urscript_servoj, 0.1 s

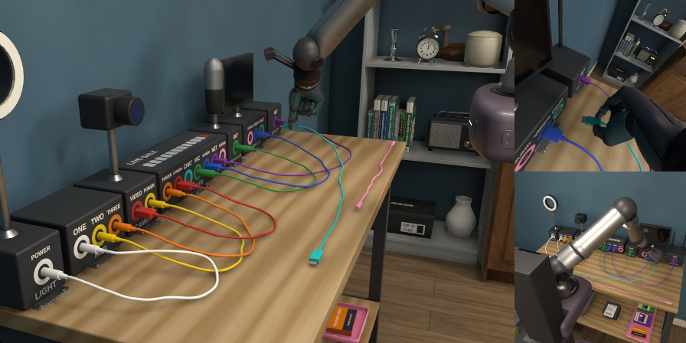R joints 43 58 26 88 85 -43 -38, 583 -326 869, 29 0 -96, -2 -100 0, 3, tips 12 33 123, 16 58 125, 7 45 63, -10 43 55, -22 42 51. Torso joints 727. Base. Camera 184 998 1196, 33 -89 -32, -94 -35 0
servoj([0.7481, 1.0171, 0.4489, 1.5368, 1.4830, -0.7488, -0.6644])
rq_move(247)
set_thumb([0.012, 0.033, 0.123])
set_index([0.016, 0.058, 0.125])
set_middle([0.007, 0.045, 0.063])
set_ring([-0.010, 0.043, 0.055])
set_little([-0.022, 0.042, 0.051])
set_torso([0.727])
set_base([0.000, 0.000, 0.0000])

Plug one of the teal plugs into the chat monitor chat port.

servoj([0.7020, 1.0957, 0.4474, 1.4366, 1.4899, -0.7645, -0.6785])
rq_move(255)
set_thumb([0.019, 0.053, 0.116])
set_index([0.019, 0.038, 0.117])
set_middle([0.006, 0.045, 0.063])
set_ring([-0.010, 0.043, 0.056])
set_little([-0.021, 0.041, 0.051])
set_base([0.000, 0.000, -0.0001])
